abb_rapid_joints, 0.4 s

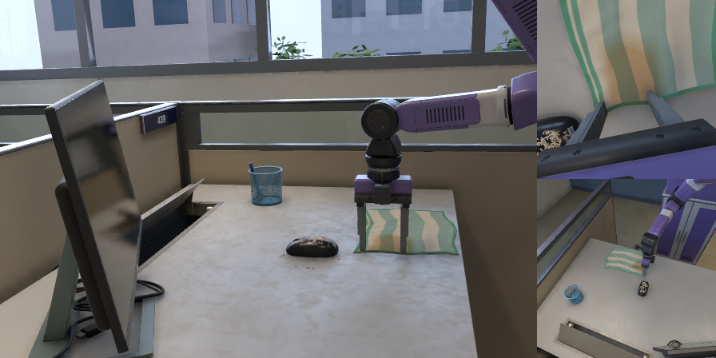R joints -20 -46 37 122 26 -83 78, 406 -185 765, 0 0 -100, -100 -3 0, 70. Torso joints 568. Camera 323 945 1184, 27 -94 -23, -96 -26 -5
MoveAbsJ [-20.4,-45.8,36.7,122.1,25.5,-83.1,78.2], vmax, fine, tool0;
g_MoveTo 69.7;
Set_torso [567.6];

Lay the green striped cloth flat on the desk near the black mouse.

MoveAbsJ [-17.5,-45.1,30.1,124.5,27.6,-84.5,83.0], vmax, fine, tool0;
